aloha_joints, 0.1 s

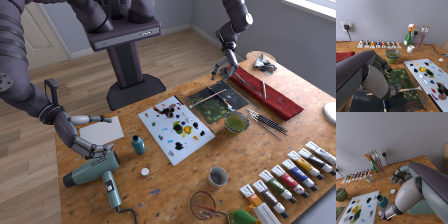R joints 22 57 4 55 56 39 -34, 803 -276 175, 20 81 -56, 97 -23 2, 83, tips 15 -7 140, 21 91 141, 4 92 141, -12 92 136, -27 95 121. L joints 10 51 -20 76 84 43 -68, 715 251 112, 14 -68 -72, -99 -10 -9, 8, tips 15 -24 139, 15 -60 140, 7 -35 79, -9 -33 70, -22 -32 63. Torso joints 534. Camera 1102 -213 600, -53 27 -80, 47 88 -1
[0.167, 0.894, -0.354, 1.334, 1.459, 0.752, -1.186, 0.07, 0.015, -0.024, 0.139, 0.015, -0.060, 0.140, 0.007, -0.035, 0.079, -0.009, -0.033, 0.070, -0.022, -0.032, 0.063, 0.388, 0.986, 0.074, 0.958, 0.976, 0.685, -0.589, 0.73, 0.015, -0.007, 0.140, 0.021, 0.091, 0.141, 0.004, 0.092, 0.141, -0.012, 0.092, 0.136, -0.027, 0.095, 0.121, 0.534]

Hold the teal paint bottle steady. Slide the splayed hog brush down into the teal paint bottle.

[0.118, 1.007, -0.413, 1.182, 1.305, 0.766, -1.033, 0.09, 0.015, -0.023, 0.139, 0.015, -0.061, 0.140, 0.007, -0.035, 0.080, -0.009, -0.033, 0.070, -0.022, -0.032, 0.063, 0.326, 1.197, 0.021, 0.629, 0.818, 0.841, -0.471, 0.73, 0.015, -0.008, 0.140, 0.021, 0.091, 0.141, 0.004, 0.091, 0.141, -0.013, 0.092, 0.136, -0.027, 0.096, 0.121, 0.534]
